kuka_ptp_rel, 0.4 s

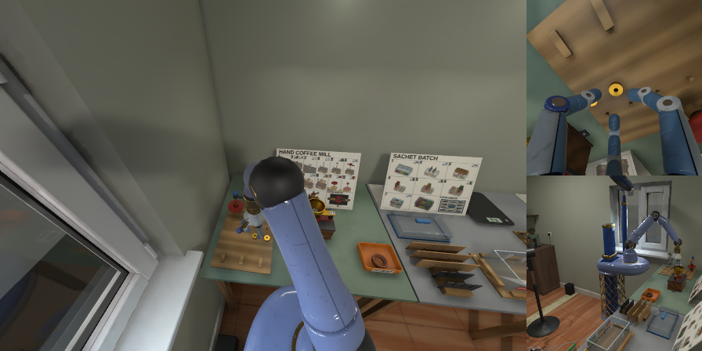R joints -36 37 -14 109 14 36 -10, 458 185 67, -1 -1 -100, 92 40 -1, 44, tips 0 -30 147, 26 15 146, -26 15 147. Torso joints 531. Base. Head 0 42. Camera 24 151 783, 74 0 -67, 0 -100 0

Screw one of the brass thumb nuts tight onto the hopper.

PTP_REL {A1 -0.03, A2 1.34, A3 0.50, A4 -0.25, A5 0.30, A6 -1.11, A7 0.22}
GRIP(44.3)
